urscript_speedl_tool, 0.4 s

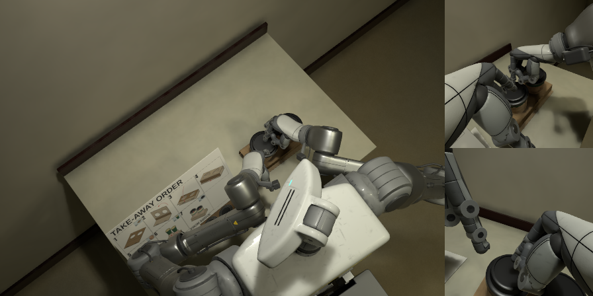R 107 1619 621, -47 88 -6, -58 -26 77, 0, tips 23 48 87, 19 51 134, 6 47 80, -10 43 72. L 110 1561 498, 44 90 3, 13 -3 -99, 68, tips 9 6 134, 16 -109 135, 7 -47 80, -11 -43 71. Base. Camera 1785, -2 94 34, 100 2 0

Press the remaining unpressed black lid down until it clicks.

speedl(in_tool([-0.027, -0.018, 0.061, 0.00, 0.00, 0.00]), a=5) # right
rq_move(255) # right
set_thumb([0.000, 0.000, 0.000]) # right
set_index([0.000, 0.000, 0.000]) # right
set_middle([0.000, 0.000, 0.000]) # right
set_ring([0.000, 0.000, 0.000]) # right
speedl(in_tool([0.000, 0.000, 0.000, 0.00, 0.00, 0.00]), a=5) # left
rq_move(86) # left
set_thumb([0.000, 0.000, 0.000]) # left
set_index([0.000, 0.000, 0.000]) # left
set_middle([0.000, 0.000, 0.000]) # left
set_ring([0.000, 0.000, 0.000]) # left
set_base([0.000, 0.000, 0.000])
